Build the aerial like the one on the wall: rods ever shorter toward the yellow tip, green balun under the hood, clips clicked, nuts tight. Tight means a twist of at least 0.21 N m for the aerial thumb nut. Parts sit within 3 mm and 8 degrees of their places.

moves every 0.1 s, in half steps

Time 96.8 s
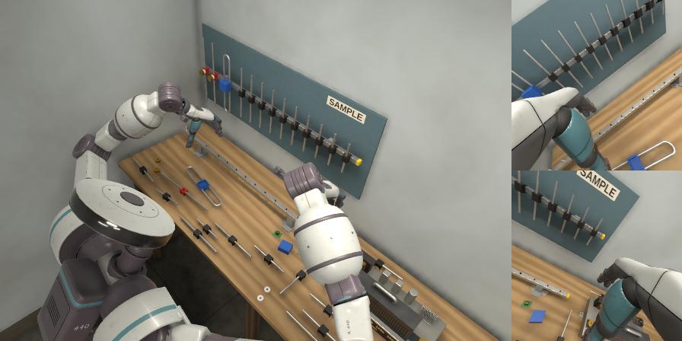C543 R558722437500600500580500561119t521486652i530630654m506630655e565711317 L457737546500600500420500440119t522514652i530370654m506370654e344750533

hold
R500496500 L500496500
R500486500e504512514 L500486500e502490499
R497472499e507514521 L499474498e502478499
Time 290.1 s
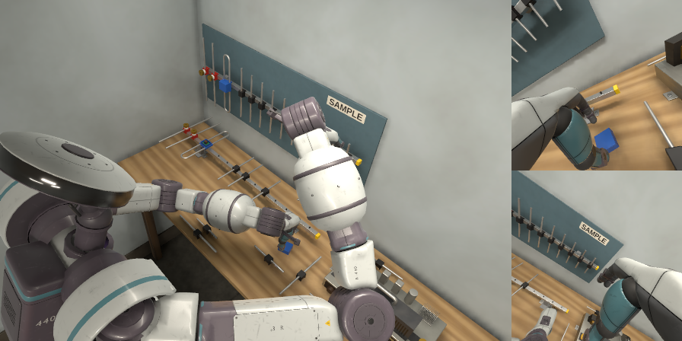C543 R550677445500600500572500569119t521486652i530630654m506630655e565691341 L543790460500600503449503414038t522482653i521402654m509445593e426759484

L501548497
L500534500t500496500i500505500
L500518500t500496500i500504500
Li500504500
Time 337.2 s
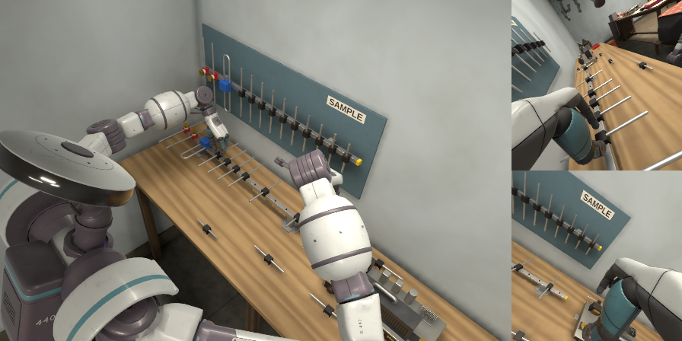C543 R557705433501600500572499570047t522509653i522599654m508555593e564699310 L468775573503600498426503568015t521467653i523419655m509444580e369719520

R523590456502498499500t500511500i500495500 L471440473501462502500t500501500i500498500m500502509
R519592457t500511500i500496500 L460452462501448502500t500499500m500500508
R519588457t501504500i501494500m500500499 L458458461500442500500m500498505
R521590457t500498500i500501500m500499500 L458466461500442500500m500499502e378462478
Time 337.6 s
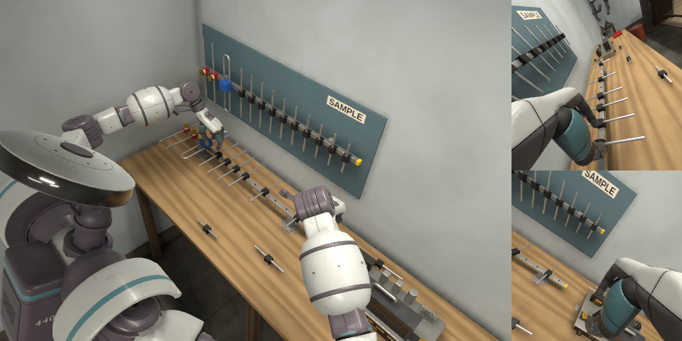C543 R562727423501600501571498570029t522523653i522590654m508554593e559706293 L461762566501600501408501539019t521470653i523415655m509446591e346715518

R523592458501498497500t499500500i500501500m500500501 L460470461500442500500m499499502
R523592458t500501500i500499500m500500501 L461470458500446500500
R523592458t501519497i502481496m500500498e473500435 L461468458498452501500m500500501
R523590458t500502500i500499500m500501500 L471476471497468499500
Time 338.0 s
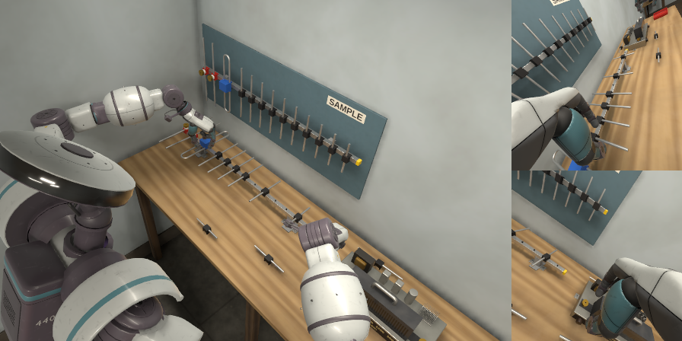C543 R567746414502600501570497571023t522526653i523585654m509554593e553708279 L453755558500600502400500500019t521469653i523415655m508446593e325705513

R522590458502498499500t500499501i499505501m500500501 L486490488499486498500
R522594458t499494501m500500501
R524592459t500498500
R522586460
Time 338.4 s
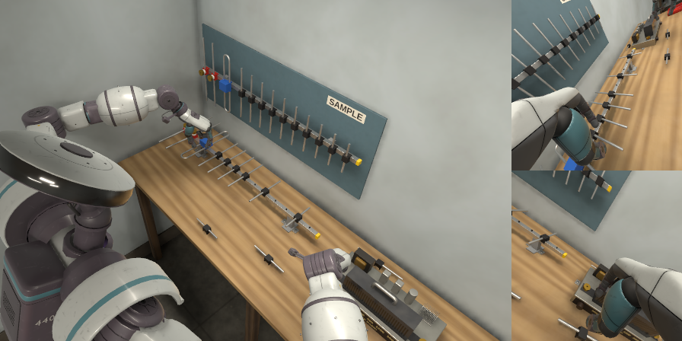C543 R570763406503600502570497572026t521526653i522589655m509554593e548708268 L451754556501600501400501494019t521469653i523415655m509446593e321703511

R519580464i500501500
R515572468501498497500
R513564475
R509556481
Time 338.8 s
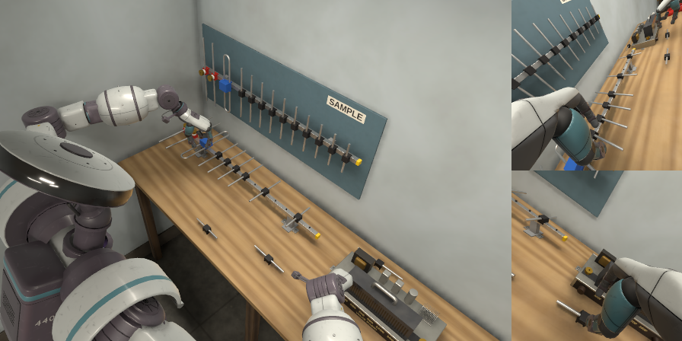C543 R575781398504600502569496572026t521526653i522590655m509554593e544709263 L451754556501600501400501494019t521469653i523415655m509446593e321703511

R506548489e498502496
R504530494
hold
R500500500
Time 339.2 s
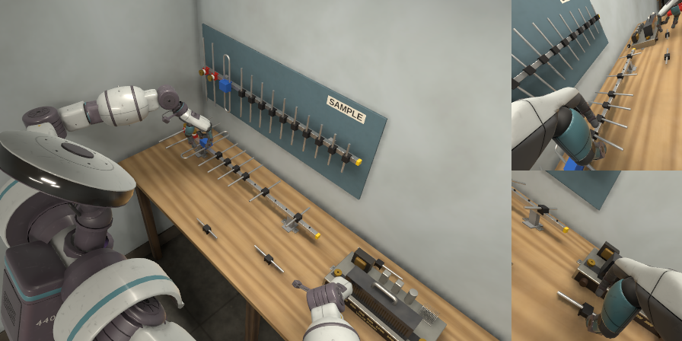C543 R576788396504600502569496572026t521526653i522590655m509554593e544709263 L451754556501600501400501494019t521469653i523415655m509446593e321704511

hold
Ri500499500
R498514501t500504500i500496500
R497534503t500505500i500495500
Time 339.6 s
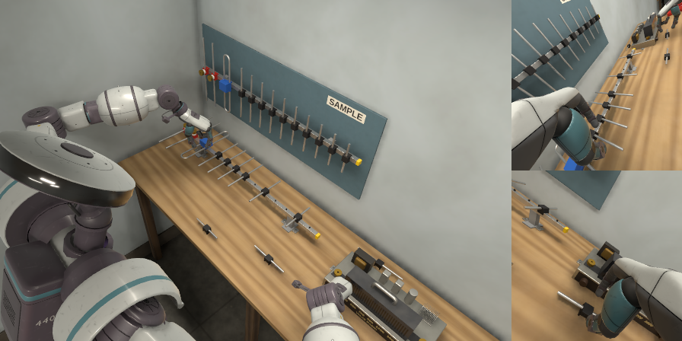C543 R575789396504600502569496572025t521526653i522589655m509554593e544709263 L451754556501600501400501494019t521469653i523415655m509446593e321704511

R497542503i501495500
R499536503t500504500i501495500
R498524501t500503500i501495500
Rt500503500i500495500
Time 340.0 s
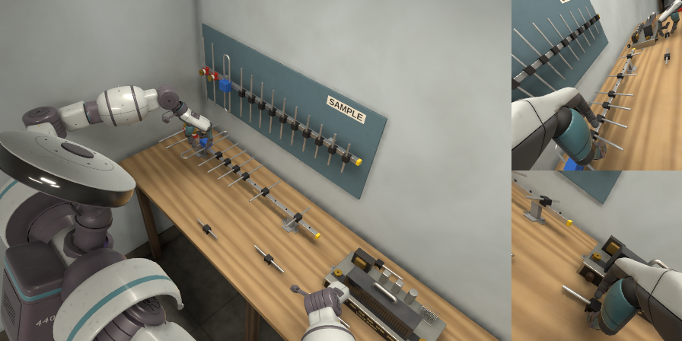C543 R575796397503600502569496572016t522532653i523583655m509554593e544713265 L451754556501600501400501494019t521469653i523415655m509446593e321704511

Rt500503500i500495500
Rt500504500i500495500
Rt500504500i501495500
Rt500504500i501495500
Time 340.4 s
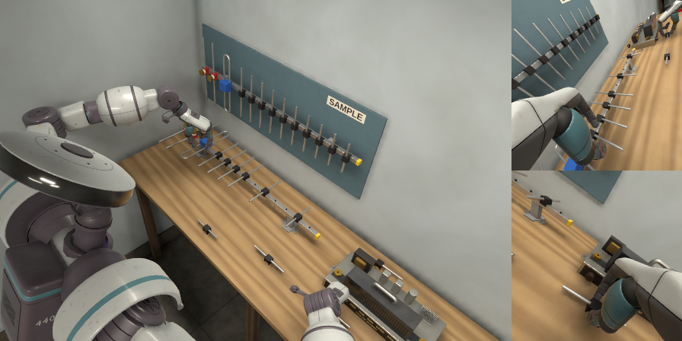C543 R575796397504600502569496572010t522535653i523577655m509554593e544713265 L451754556501600501400501494019t521469653i523415655m509446593e321704511

Rt500509498i501490497m500500499
Rt502524492i504476490m500500496
R500486500t504538484i507464482
R499464503t505539483i507463481m500500496
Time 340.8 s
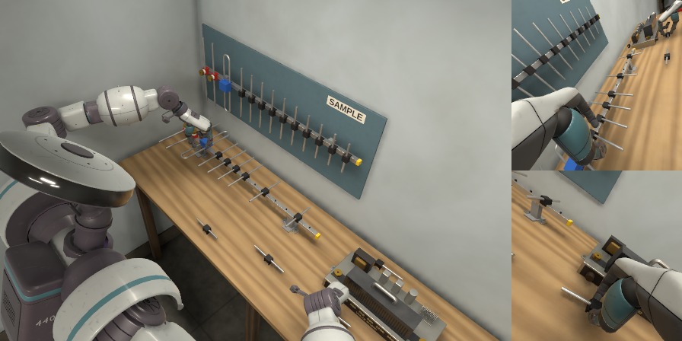C543 R575796397503600502569496572007t521537653i524575654m509554590e544713264 L451754556501600501400501494019t521469653i523415655m509446593e321704511

R481452523500492500500t506540484i508462482m500500496
R456454551500482500500t506539484m500500496
R437460577497472499500m500500496
R427466589497466497500t507539483m500500496e526530563
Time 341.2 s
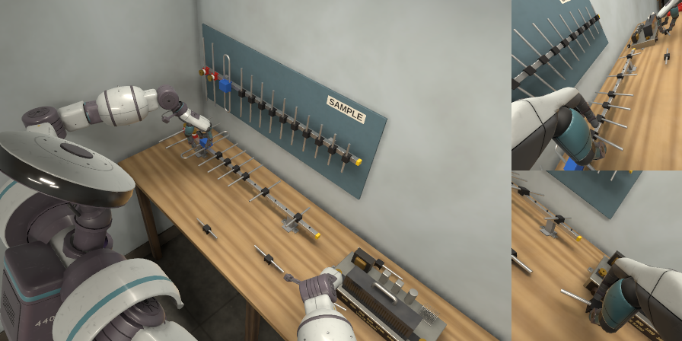C543 R567786406504600502560496580007t519537653i524574655m509554585e546714269 L451754556501600501400501494019t521469653i523415655m509446593e321704511

R422470593498462496500e526532572
R424470593498460496500t508539483m500500496e527528575
R428472593498456496500
R434470595498454496500
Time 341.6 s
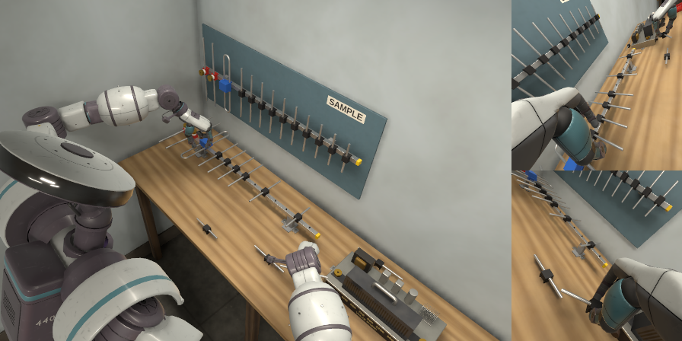C543 R551779426507600502534496594006t520538652i524575655m509555580e552721285 L451754556500600501400500494019t521469653i523415655m509446593e321704511

R442472598498454496500i508462481m500501498
R448472602500454496500
R457474605500454496500e521506606
R465474608501454497500e518498610
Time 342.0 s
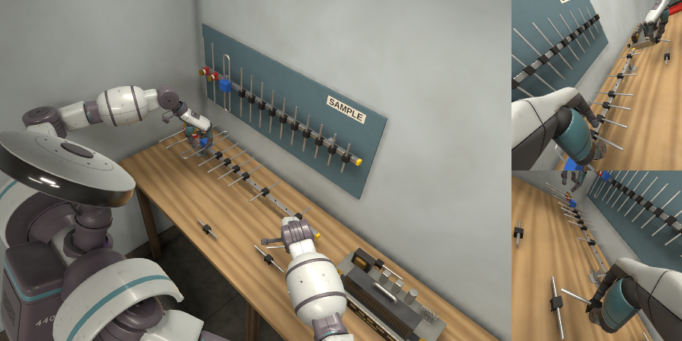C543 R540774447510599504500496600007t520538652i524575655m509556578e557724307 L451754556500600501400500494019t521469653i523415655m509446593e321703511

R475474610501454497500e515496613
R480478613503456497500e509498615
R483476614502456495500
R483474615502456495500
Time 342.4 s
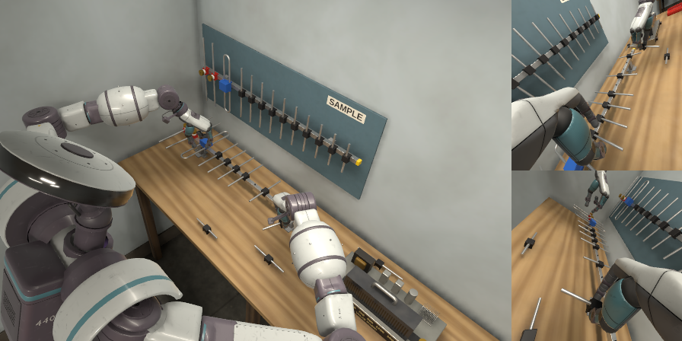C543 R535769472511599508467496594007t520538652i524575655m509556578e560723332 L451754556500600501400500494019t521469653i523415655m509446593e321704511

R482478618503458497500
R482486618503462497500t509539483
R484504607505466496500
R488526590505472496500
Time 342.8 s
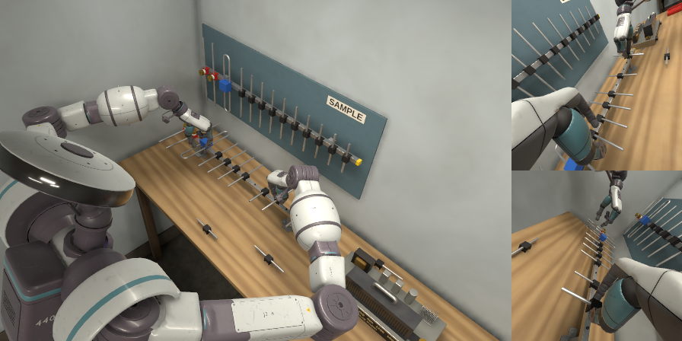C543 R532765494510599512444496583007t521538653i524575655m509556578e555723359 L451754556500600501400500494019t521469653i523415655m509446593e321703511

R492546558504480498500e474516561
R496550528502488499500
R502538506
hold
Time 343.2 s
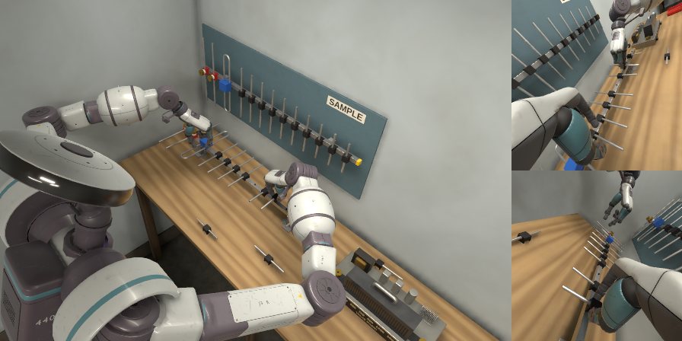C543 R531775505509599514433495574007t522538653i524575655m509556578e551727368 L451754556500600501400501494019t521469653i523415655m509446593e321703511

R499502498502500499500
hold
hold
R497500499503500497500
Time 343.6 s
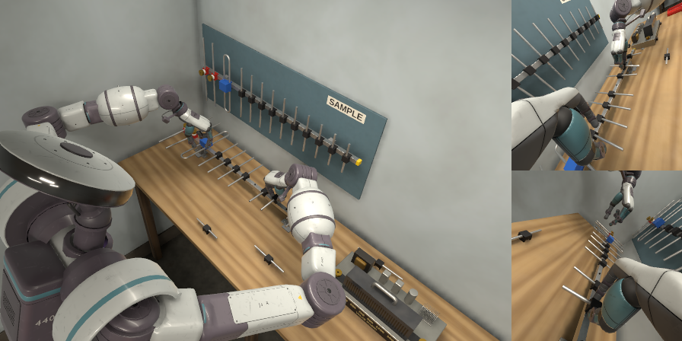C543 R531775504509598515433495574007t522538653i524575655m509556578e551727367 L451754556501600501400501494019t521469653i523415655m509446593e321703511

R493502499506498493500
R490504498506496493500
R492506497504496494500
R497508499
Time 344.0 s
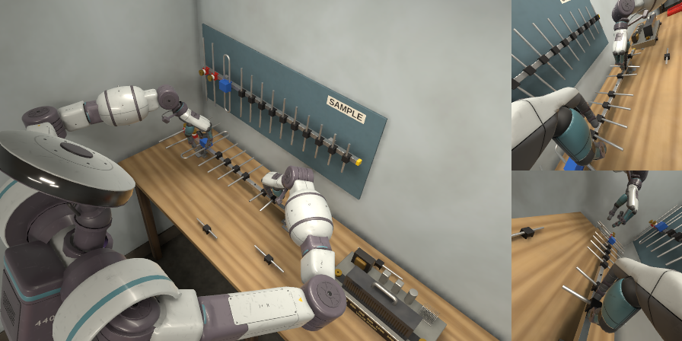C543 R529776504513597518432495573007t522538653i524575655m509556578e551728365 L451754556501600501400501494019t521469653i523415655m509446593e321703511

R503508503
R507504506
R508500508494500507500
R508500510487500514500
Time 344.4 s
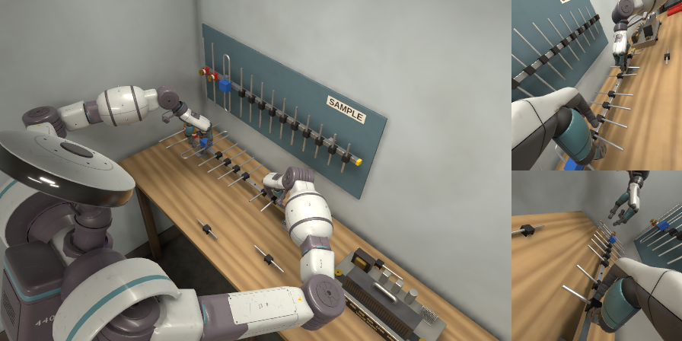C543 R530777505512598517431496573007t523538653i524575655m509556578e551728367 L451754556501600501400501494019t521469653i523415655m509446593e321703511

R508500510482500519500
R508502510481500521500
R504506505485502515500
R501508502492502508500
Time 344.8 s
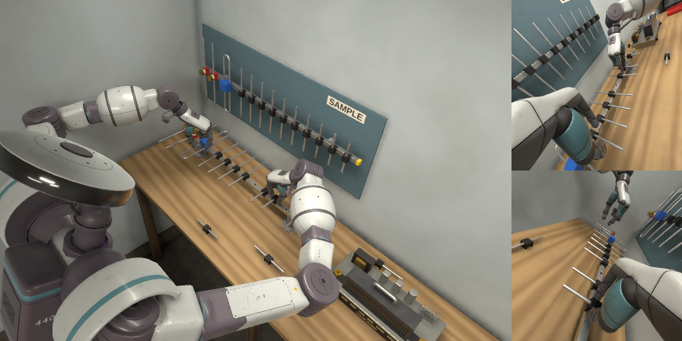C543 R531778506500600506432495573007t523538653i524575655m509556578e548728375 L451754556501600501400501494019t521469653i523415655m509446593e321703511

R499510498498500501500
R499510498
R499514498
R499518498
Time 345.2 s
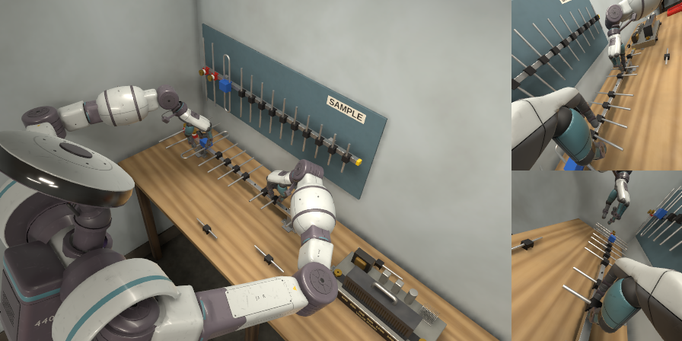C543 R531779506498600504432496573007t523538653i524575655m509556578e547728375 L451754556501600501400501494019t521469653i523415655m509446593e321703511

R499524498
R500528500t506538484
R500532500t504538484e499506498
R500536500
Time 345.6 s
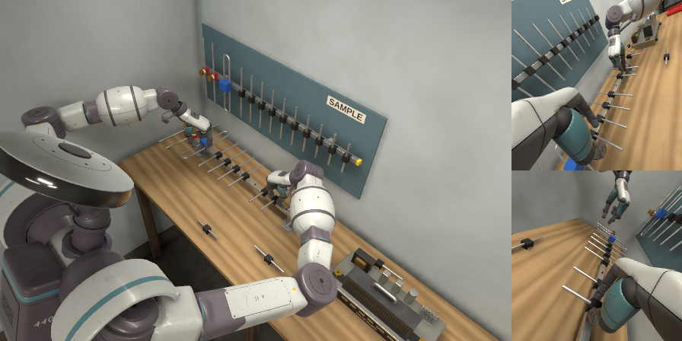C543 R531779506498600505432495573007t523538653i524574655m509556578e547728375 L451754556501600501400501494019t521469653i523415655m509446593e321703511

R500540500
R502504504500500500500 L504504505
R501504502
hold
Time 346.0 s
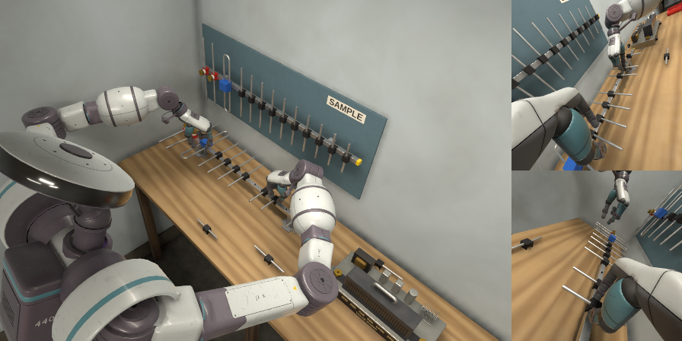C543 R531779506499600504433496574007t523537653i524574654m509556578e548728375 L451755556501600501400501494019t521469653i523415655m509446593e321704511

hold
hold
hold
R498504501t503532488i506469486
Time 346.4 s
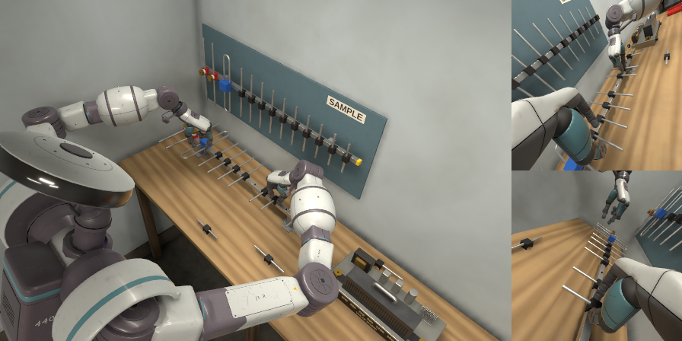C543 R531779506499600505432495574007t522537653i524574655m509556578e548728375 L451754556501600501400501494019t521469653i523415655m509446593e321704511

R497502499t501513497i502488496
Rt500499500i500501500
R500500500
R500498500
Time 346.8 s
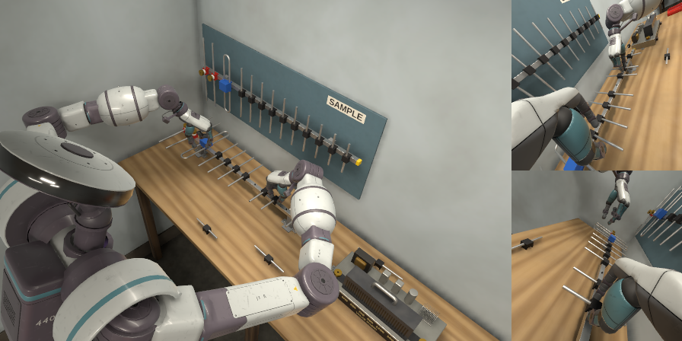C543 R531779506499600505432496574011t522535653i524577655m509556578e548728375 L451754556501600501400501494019t521469653i523415655m509446593e321704511

R500490500t500500499i500500499
R498464496500502500500t501498500i500502500
R499444487500508500500t500495500i499507500m500500502
R496460458500526500500t500492500i499510500m500496505 L497500499
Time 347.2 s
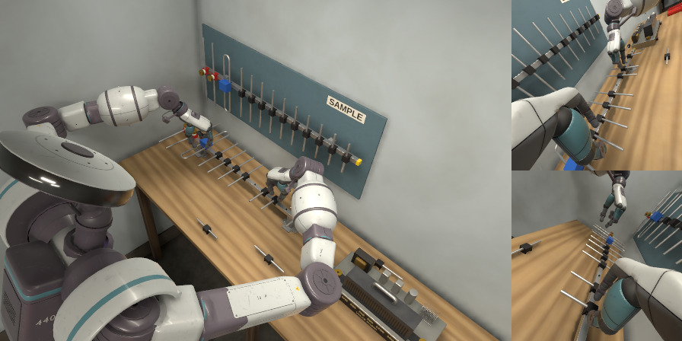C543 R530772505499600505434496575014t522533653i523579655m509556579e550725373 L451754557501600501400501494019t521469653i523415655m509446593e321704511

R493492427500544500500t499492500i498511500m500498509e539496397
R491514412501554502500t499495500i499507500m500499509e537502380
R493514416501556502500m500501507
R492520423501556502500m500501505
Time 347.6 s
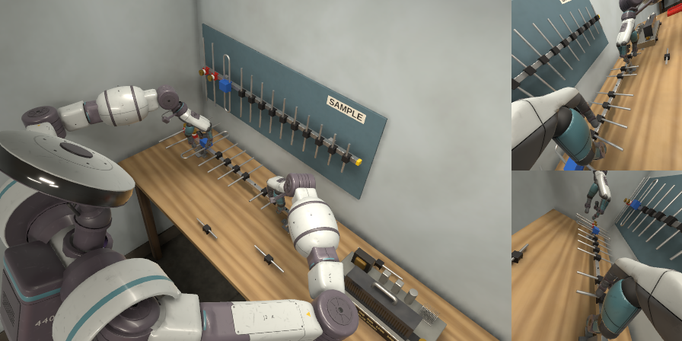C543 R529772488501600505465496594026t521525653i522590655m509553589e557725351 L451754556501600501400501494019t521469653i523415655m509446593e321703511

R490520430501558502500
R492518434501558502500m500501502
R492516434499558503500
R493516431498560501500
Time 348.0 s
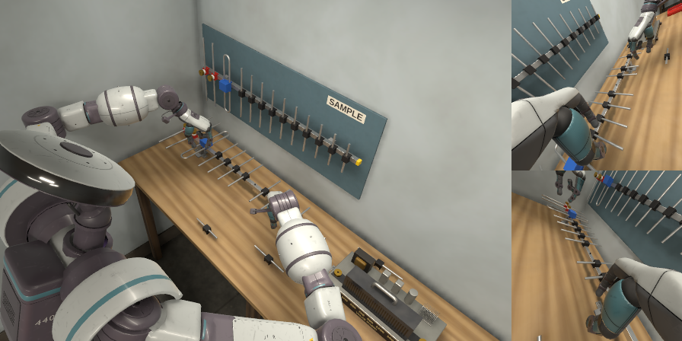C543 R527776474501600505507495600027t521525653i522590655m509554592e557730334 L451754556501600501400501494019t521469653i523415655m509446593e321703511

R492518430500560500500
R492518430500558500500
R493520427498556501500e488528466
R493522427497554499500e488526472
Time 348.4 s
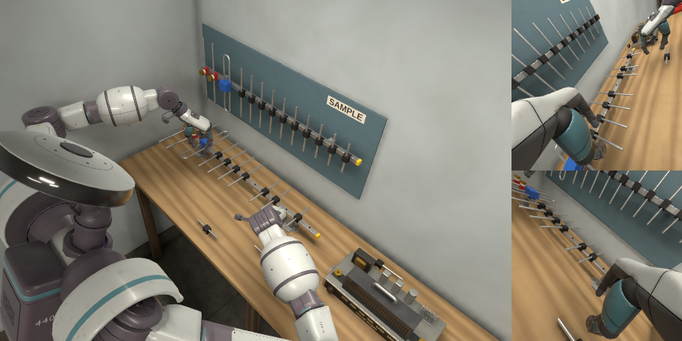C543 R526779459502600505548495588027t521525653i522590655m509554592e554737324 L451754556501600501400501494019t521469653i523415655m509446593e321703511

R492526430497550499500e485528476
R494534444497538499500
R495538463497524499500
R497528484497512499500
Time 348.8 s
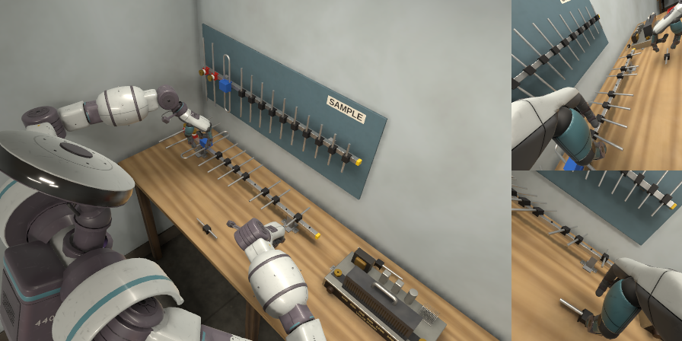C543 R525784447504600505569494572027t521525653i522590655m509554592e551742319 L451754556501600501400501494019t521469653i523415655m509446593e321703511

R498512496
hold
hold
hold
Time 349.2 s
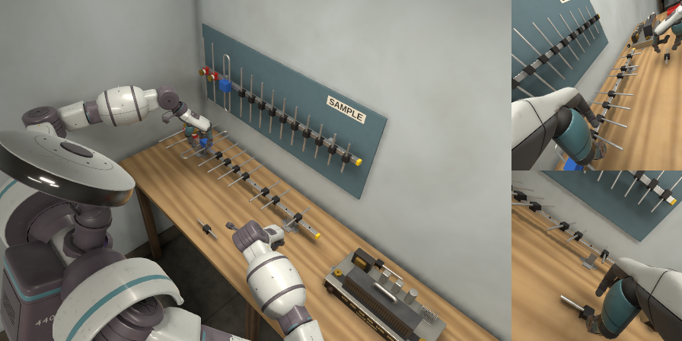C543 R524787446504600503572495570027t521525653i522590655m509554592e551743319 L451754556501600501400501494019t521469653i523415655m509446593e321703511

hold
R501522497498500501500t500503500i500497500
R500542496496502502500t500504500i500495500
R500546496
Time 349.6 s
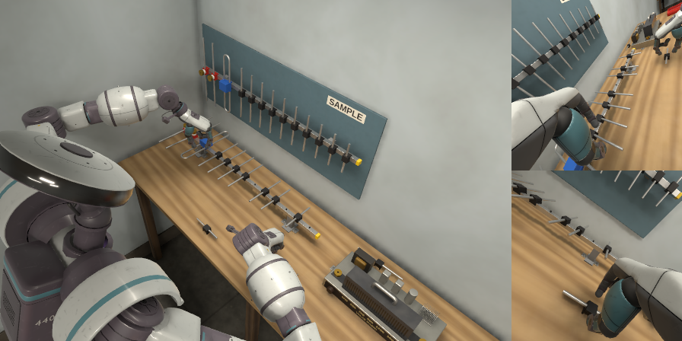C543 R524791446503600502572496569024t521527653i522588655m509554592e550745319 L451754556501600501400501494019t521469653i523415655m509446593e321703511

R502534499t500503500i501495500e496506495
R500518500t500503500i501495500e500500496
R500506500i501495500
Rt500503500i500495500
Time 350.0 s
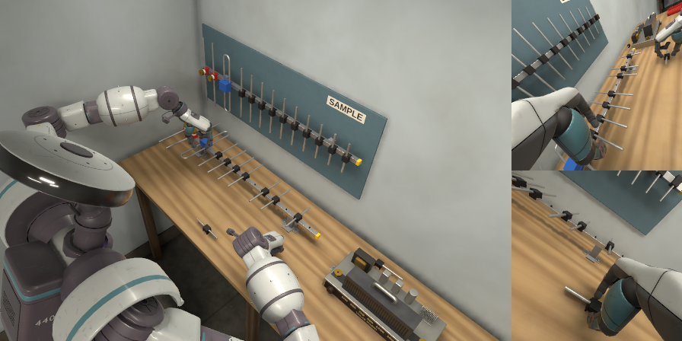C543 R524796445503600502572496569017t522531653i523581655m509554592e549746319 L451754556501600501400501494019t521469653i523415655m509446593e321703511

Rt500503500i500495500
Rt500503500i500495500
Rt500503500i501495500
Rt500504500i501495500
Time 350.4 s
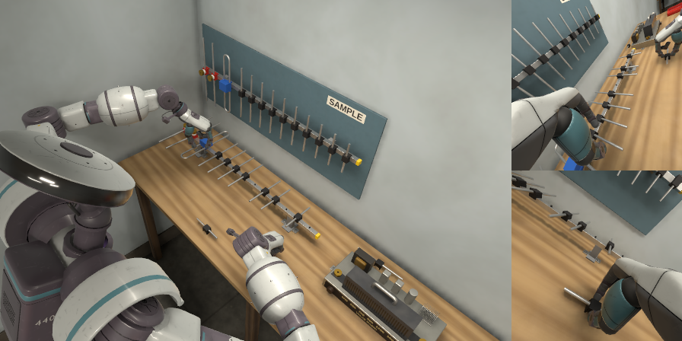C543 R524796445503600502572496569011t522534653i524576655m509554592e549746319 L451754556501600501400501494019t521469653i523415655m509446593e321703511

R500498500t499500500i500499500
R500482500t501514497i502485495m500500498
R501464502500496500500t503529490i505471487m500499496
R501444508500482500500t505540484i508463481
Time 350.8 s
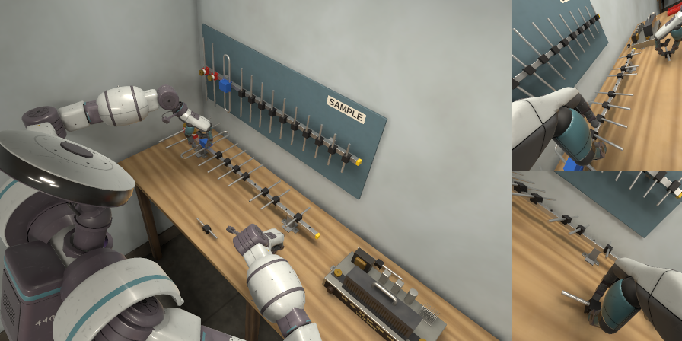C543 R524791446503600502570496571007t520536652i528573655m509554590e550745319 L451754556501600501400501494019t521469653i523415655m509446593e321703511

R505432517499468498500i505464481m500500496
R511434532497456497500t508539484i504463481m500500496e529446507
R514444544497450497500t510539484m500500496e528444514
R518454553498448496500m500500496e523450519
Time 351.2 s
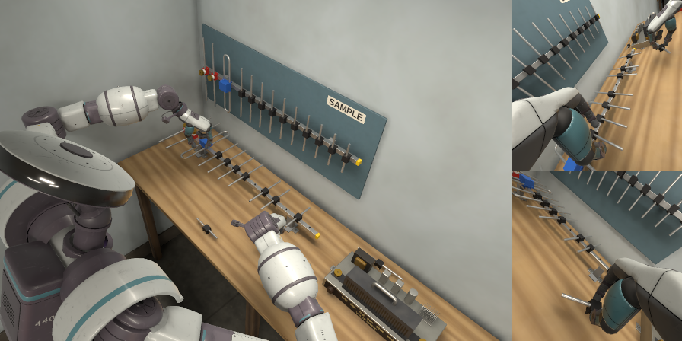C543 R526779451506600501548496588007t518536652i524573654m509554585e555735320 L451754556501600501400501494019t521469653i523415655m509446593e321703511

R519464555500448496500e518458523
R520474557500446496500t510539484m500500496
R520478557500446496500
R520482559500446496500
